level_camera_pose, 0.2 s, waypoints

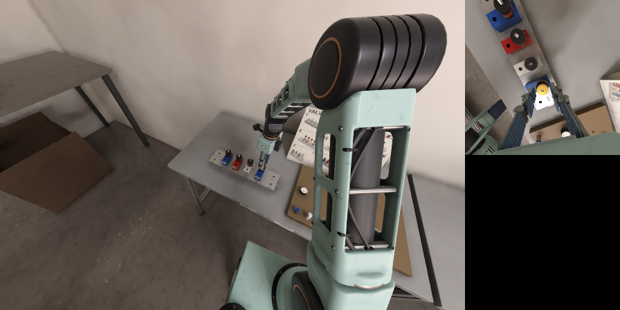R 150 596 450, 0 100 0, 62 0 79, 36. Base. Head 24 50. Camera 694, 0 77 64, 100 0 0
R537649362500600500562500579036 B500500500 E500500

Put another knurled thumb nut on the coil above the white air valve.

R539646362500600500557500582036
